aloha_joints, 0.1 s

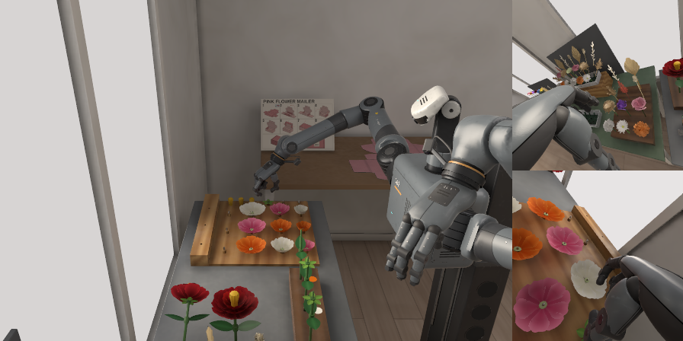R joints 58 112 -78 111 118 -31 -24, 505 -470 89, 1 -1 -100, 91 41 0, 26, tips 17 17 107, 27 76 109, 6 44 75, -13 40 66. L joints 106 136 -58 103 -84 107 -155, 299 478 472, 1 0 -100, -82 -58 -1, 96, tips 17 13 122, 29 -106 123, 6 -107 125, -18 -107 121. Torso joints 584. Base. Camera 594 1067 910, -3 -91 -42, -100 4 -1
[1.857, 2.367, -1.009, 1.805, -1.473, 1.864, -2.702, 1.00, 0.017, 0.013, 0.122, 0.029, -0.106, 0.123, 0.006, -0.107, 0.125, -0.018, -0.107, 0.121, 1.015, 1.957, -1.353, 1.935, 2.067, -0.547, -0.421, 0.27, 0.017, 0.017, 0.107, 0.027, 0.076, 0.109, 0.006, 0.044, 0.075, -0.013, 0.040, 0.066, 0.584, 0.000, 0.000, 0.000]

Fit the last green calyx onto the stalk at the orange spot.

[1.857, 2.367, -1.010, 1.805, -1.473, 1.863, -2.702, 1.00, 0.017, 0.013, 0.122, 0.029, -0.106, 0.123, 0.006, -0.107, 0.125, -0.018, -0.107, 0.121, 0.998, 1.937, -1.372, 1.816, 2.210, -0.574, -0.611, 0.28, 0.017, 0.017, 0.108, 0.027, 0.076, 0.109, 0.006, 0.044, 0.075, -0.013, 0.040, 0.066, 0.584, 0.000, 0.000, 0.000]
